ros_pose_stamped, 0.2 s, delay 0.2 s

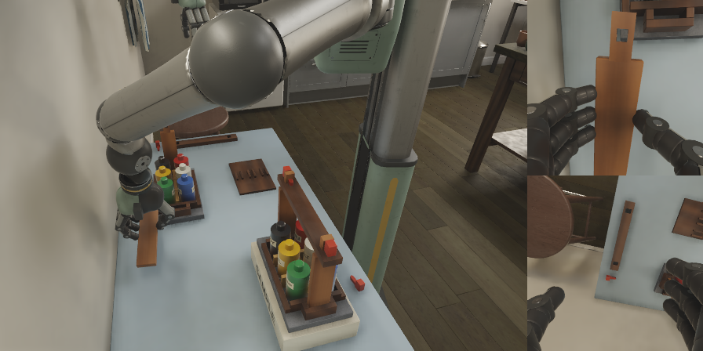R 453 -263 365, 0 0 -100, -54 84 0, 100, tips 0 -61 145, 23 57 147, 0 57 147, -23 57 147. L 498 304 96, 10 -25 -96, -98 -17 -6, 34, tips 0 26 144, 23 -26 146, 0 -26 146, -23 -26 146. Base. Camera 240 915 657, 0 -82 -57, -100 0 0
right_pose: {position: {x: 0.4530, y: -0.2630, z: 0.3649}, orientation: {x: 0.280, y: -0.960, z: -0.001, w: 0.000}}
right_gripper: {position: 0.0997}
right_thumb: {thumb_x: 0.0000, thumb_y: -0.0607, thumb_z: 0.1454}
right_index: {index_x: 0.0230, index_y: 0.0572, index_z: 0.1467}
right_middle: {middle_x: 0.0000, middle_y: 0.0567, middle_z: 0.1468}
right_ring: {ring_x: -0.0230, ring_y: 0.0569, ring_z: 0.1470}
left_pose: {position: {x: 0.4980, y: 0.3035, z: 0.0963}, orientation: {x: 0.755, y: -0.641, z: 0.121, w: 0.064}}
left_gripper: {position: 0.0342}
left_thumb: {thumb_x: 0.0000, thumb_y: 0.0262, thumb_z: 0.1443}
left_index: {index_x: 0.0230, index_y: -0.0258, index_z: 0.1463}
left_middle: {middle_x: 0.0000, middle_y: -0.0257, middle_z: 0.1463}
left_ring: {ring_x: -0.0230, ring_y: -0.0257, ring_z: 0.1464}
base: {forward: 0.0000, left: 0.0000, turn_left: 0.000}

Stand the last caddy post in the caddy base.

right_pose: {position: {x: 0.4527, y: -0.2616, z: 0.3655}, orientation: {x: 0.280, y: -0.960, z: 0.000, w: 0.000}}
right_gripper: {position: 0.0735}
right_thumb: {thumb_x: 0.0000, thumb_y: -0.0502, thumb_z: 0.1456}
right_index: {index_x: 0.0230, index_y: 0.0390, index_z: 0.1467}
right_middle: {middle_x: 0.0000, middle_y: 0.0385, middle_z: 0.1467}
right_ring: {ring_x: -0.0230, ring_y: 0.0392, ring_z: 0.1470}
left_pose: {position: {x: 0.4890, y: 0.2789, z: 0.1796}, orientation: {x: 0.712, y: -0.567, z: 0.346, w: 0.229}}
left_gripper: {position: 0.0197}
left_thumb: {thumb_x: 0.0000, thumb_y: 0.0048, thumb_z: 0.1367}
left_index: {index_x: 0.0230, index_y: -0.0122, index_z: 0.1425}
left_middle: {middle_x: 0.0000, middle_y: -0.0121, middle_z: 0.1425}
left_ring: {ring_x: -0.0230, ring_y: -0.0121, ring_z: 0.1425}
base: {forward: -0.0002, left: 0.0000, turn_left: 0.000}
